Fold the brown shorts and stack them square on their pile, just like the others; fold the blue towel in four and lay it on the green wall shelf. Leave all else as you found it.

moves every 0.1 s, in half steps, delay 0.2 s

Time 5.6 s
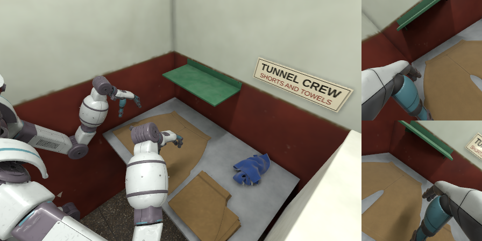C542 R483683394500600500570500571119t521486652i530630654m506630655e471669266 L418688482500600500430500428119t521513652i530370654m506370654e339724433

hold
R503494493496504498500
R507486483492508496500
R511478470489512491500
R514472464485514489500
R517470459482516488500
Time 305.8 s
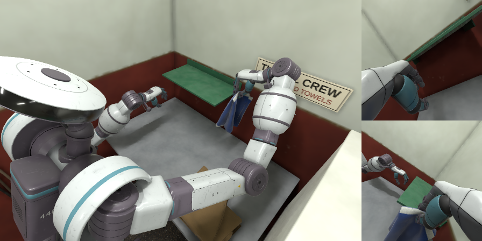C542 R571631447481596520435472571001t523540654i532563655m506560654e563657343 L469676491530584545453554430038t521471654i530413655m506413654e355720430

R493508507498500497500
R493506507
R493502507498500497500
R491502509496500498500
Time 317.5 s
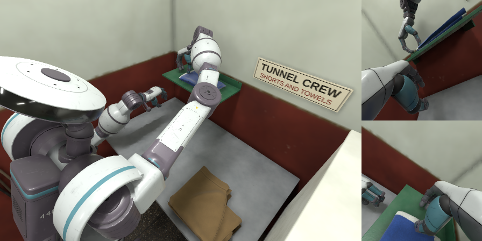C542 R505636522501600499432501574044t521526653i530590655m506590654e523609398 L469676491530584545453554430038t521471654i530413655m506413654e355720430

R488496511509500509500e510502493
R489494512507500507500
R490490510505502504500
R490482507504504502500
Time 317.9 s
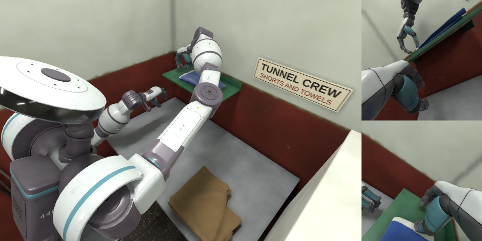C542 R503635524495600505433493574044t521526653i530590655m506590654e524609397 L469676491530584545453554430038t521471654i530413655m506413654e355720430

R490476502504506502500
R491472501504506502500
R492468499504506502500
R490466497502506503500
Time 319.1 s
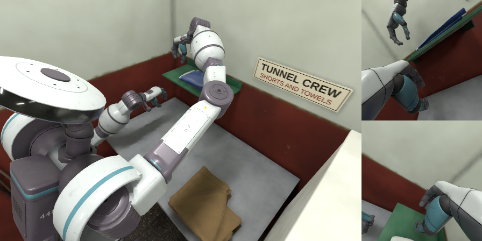C542 R497618522492599513443485581044t521526653i530590655m506590654e532603390 L469676491530584545453554430038t521471654i530413655m506413654e354720430

R498488490
hold
hold
hold
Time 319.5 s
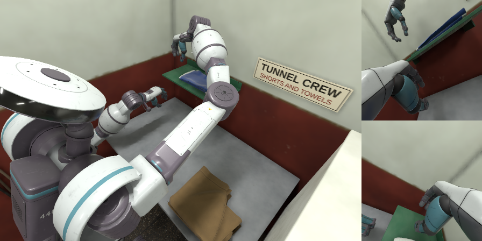C542 R496614519490598514446483582044t521526653i530590655m506590654e536602387 L469676491530584545453554430038t521471654i530413655m506413654e354720430

R500500500
hold
B494500500
B484500500
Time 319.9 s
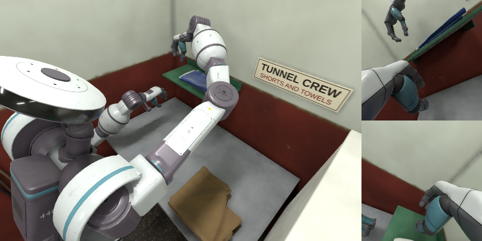C542 R496614519490599514446483582044t521526653i530590655m506590654e536602387 L469676491530584545453554430038t521471654i530413655m506413654e354720430

B472501500
B461501500
B451502500
B443502500
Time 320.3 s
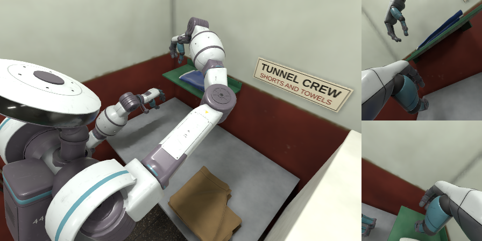C542 R492615514490599514446483582044t521526653i530590655m506590654e532602382 L465677486530584545453554430038t521471654i530413655m506413654e351720426

B437502500
B433502499
B431502499
B431502500
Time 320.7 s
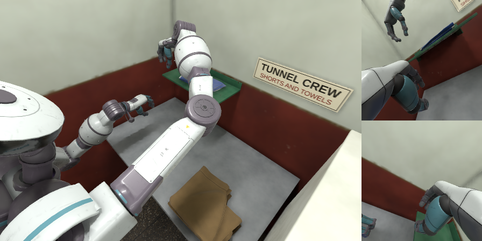C542 R475614495490599514446483582044t521526653i530590655m506590654e517602365 L448676467530584545453554430038t521471654i530413655m506413654e336720409

B433502500
B437502500
B444501500
B452501500
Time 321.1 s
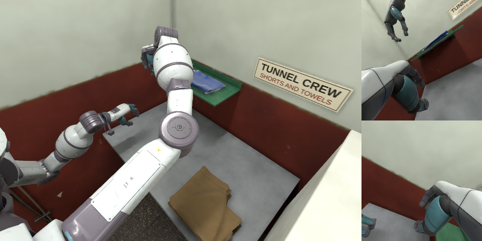C542 R456613473490598514446483582044t521526653i530590655m506590654e498602343 L429676445530584545453555430038t521471654i530413655m506413654e317720387

B461501500
B471501500
B482500500
hold
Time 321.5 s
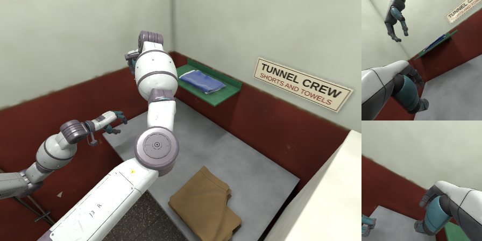C542 R444613458491598515446483582044t521526653i530590655m506590654e484602328 L417676430530584545453555431038t521471654i530413655m506413654e303720371

hold
hold
hold
hold
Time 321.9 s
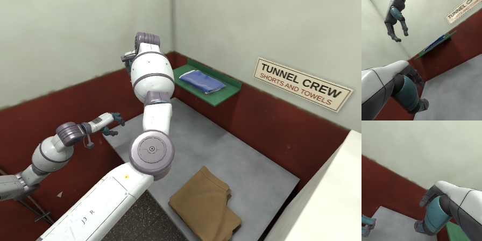C542 R442614457490598514446483582044t521526653i530590655m506590654e481602324 L415676428530584545453554430038t521471654i530413655m506413654e300720368

hold
hold
hold
hold
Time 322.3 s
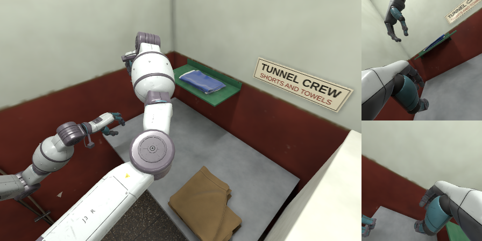C542 R442613456490598514446483582044t521526653i530590655m506590654e481602324 L415676428530584545453554430038t521471654i530413655m506413654e300720368

hold
R498498494501502502500t500499500m500501500
R496498488503504500500t500496500i500504500m500504500 L499498498t500504500i500496500m500497501
R499498484503506500500t500492500i500507500m500507500 Lt500507500i500493500m500493501
